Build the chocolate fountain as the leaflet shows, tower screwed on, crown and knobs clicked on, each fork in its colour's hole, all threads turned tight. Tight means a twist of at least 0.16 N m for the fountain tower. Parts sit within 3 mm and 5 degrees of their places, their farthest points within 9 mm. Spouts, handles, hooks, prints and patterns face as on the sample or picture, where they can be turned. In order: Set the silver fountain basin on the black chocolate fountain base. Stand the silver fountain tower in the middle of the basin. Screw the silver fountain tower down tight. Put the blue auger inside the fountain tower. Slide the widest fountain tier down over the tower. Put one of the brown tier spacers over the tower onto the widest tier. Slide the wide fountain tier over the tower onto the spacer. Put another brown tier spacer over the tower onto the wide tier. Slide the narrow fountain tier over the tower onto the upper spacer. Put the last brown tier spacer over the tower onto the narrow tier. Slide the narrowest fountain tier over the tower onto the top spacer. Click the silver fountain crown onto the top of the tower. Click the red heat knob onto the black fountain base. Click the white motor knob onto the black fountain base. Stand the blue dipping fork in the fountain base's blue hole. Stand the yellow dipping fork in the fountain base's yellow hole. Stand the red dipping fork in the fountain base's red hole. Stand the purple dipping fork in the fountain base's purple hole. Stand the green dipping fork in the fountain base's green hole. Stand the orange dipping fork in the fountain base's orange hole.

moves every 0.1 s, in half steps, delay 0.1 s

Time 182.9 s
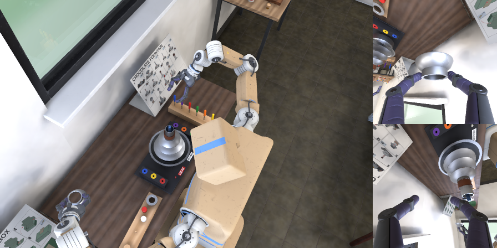C560 R500814471445577467551500414065t500459646i500540647e586784494 L407804337480570568404500472050t500533646i500467647e454780256

B498493500
B496486500
B495478500
B493472500
B491465501
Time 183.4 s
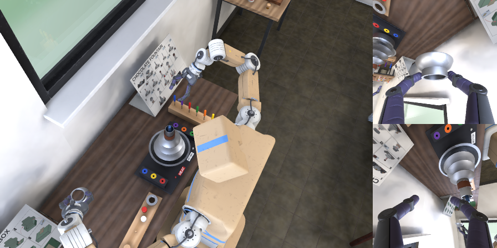C560 R503814473445577467551500414065t500459646i500540647e590784497 L409805339481570569404500472050t500533646i500467647e458780260

B489459501
B488454500
B487449500
B486445500
B485441501
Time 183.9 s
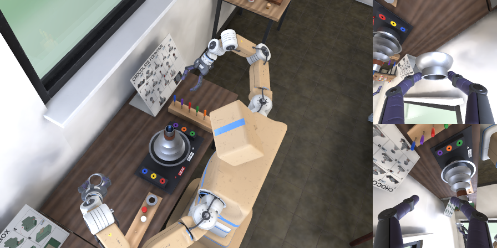C560 R519814491445577467551500414065t500459646i500540647e605784514 L426804356480570569404500472050t500533646i500467647e473780276

B483437501
B483435501
B483435500
B483435500
B483435500
